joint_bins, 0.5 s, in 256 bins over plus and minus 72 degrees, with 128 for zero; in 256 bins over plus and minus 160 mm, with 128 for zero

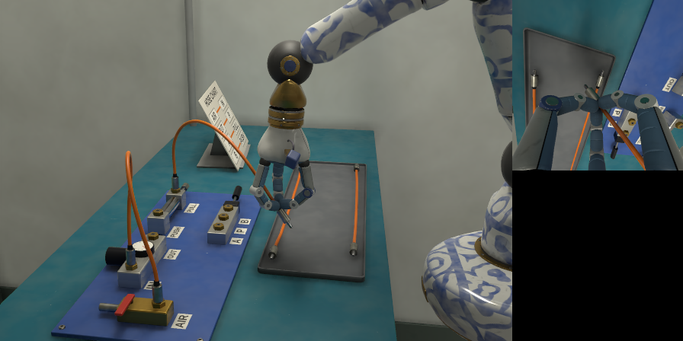R joints -6 16 1 107 3 54 21, 490 66 92, 5 6 -100, 96 -26 4, 2, tips 0 -7 130, 10 4 133, -9 3 133. Torso joints 434. Base. Camera 385 995 497, 15 -93 -34, -99 -15 0

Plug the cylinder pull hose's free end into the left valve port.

125 119 126 142 113 91 125 0 128 128 128 128 128 128 128 128 128 128 128 128 128
